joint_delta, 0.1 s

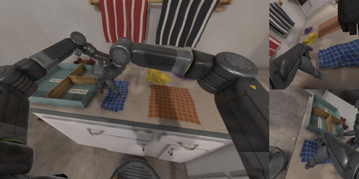R joints 103 1 -85 86 98 -67 17, 373 175 112, -13 -11 -99, 30 94 -14, 69, tips 15 -11 123, 16 103 125, 6 43 77, -10 40 66, -21 39 59. L joints 98 47 -85 66 128 -75 -54, 562 239 112, -2 -16 -99, -31 94 -14, 72, tips 15 12 123, 16 -105 124, 6 -44 74, -10 -40 66, -21 -39 59. Torso joints 301. Base. Head 8 42. Camera 93 14 430, 71 10 -69, 14 -99 0

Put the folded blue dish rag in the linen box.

R499502500502499502503501t500500500i500503499m501501497r500500500l499500500 L500500500500500500500499t500499500i500500500m500501500r500500500l500500499
